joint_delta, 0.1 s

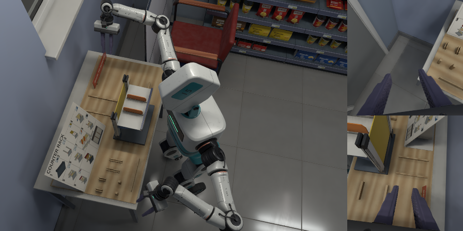R joints 43 110 -27 77 -54 104 -70, 309 -569 360, 23 36 -91, 82 -57 -2, 30. L joints 126 76 -105 132 -96 82 57, 440 305 289, 50 1 -86, 1 -100 0, 60. Torso joints 384. Base. Camera 490 534 1792, -23 -37 -90, -91 40 7

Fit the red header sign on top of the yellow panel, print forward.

R438449529436453480453500 L501499501499502501499500 B500500500
